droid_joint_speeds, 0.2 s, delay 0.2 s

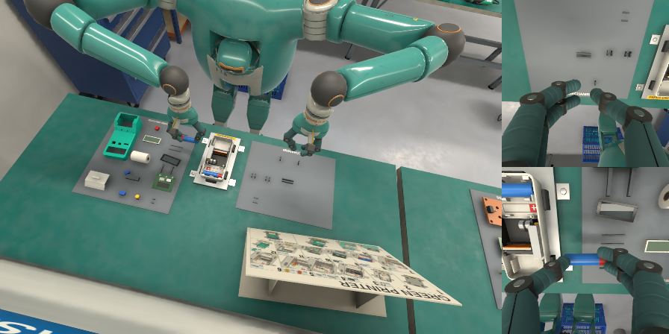R joints 112 56 -95 121 -91 69 -5, 399 -95 73, 5 1 -100, 6 -100 -1, 40, tips 0 -29 145, 12 23 146, -12 33 148. L joints 105 86 -79 122 -77 84 -31, 411 262 169, 0 0 -100, 0 -100 0, 12, tips 0 15 146, 12 -14 147, -12 -14 147. Torso joints 441. Base. Camera 815 155 761, -46 -3 -89, -21 98 8

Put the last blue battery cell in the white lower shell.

[0.04, -0.57, 0.09, -0.72, 0.04, 0.09, -0.08, 0.80, 0.000, 0.000, 0.000, 0.000, 0.000, 0.000, 0.000, 0.000, 0.000, 0.00, 0.00, 0.00, 0.00, 0.00, 0.00, 0.00, 0.90, 0.000, 0.000, 0.000, 0.000, 0.000, 0.000, 0.000, 0.000, 0.000, 0.000, 0.000, 0.000, 0.00]
